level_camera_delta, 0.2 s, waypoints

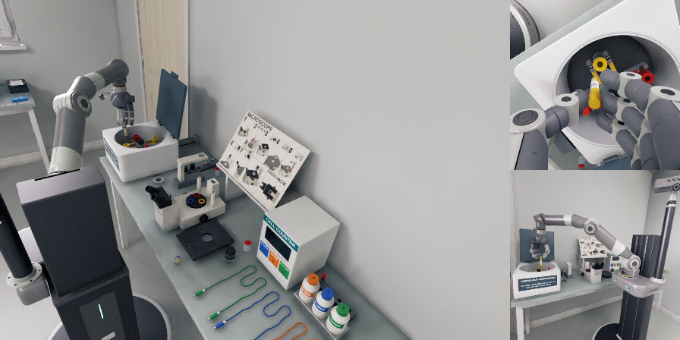R -602 777 1478, 0 100 1, -10 -1 99, 12, tips 0 -19 176, 30 14 178, 0 16 179, -30 13 178. Base. Camera 1844, 7 56 83, 99 -12 0

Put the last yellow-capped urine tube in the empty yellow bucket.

R491540508500498501488t500502499i500500500m500497499r500500500 B501500501
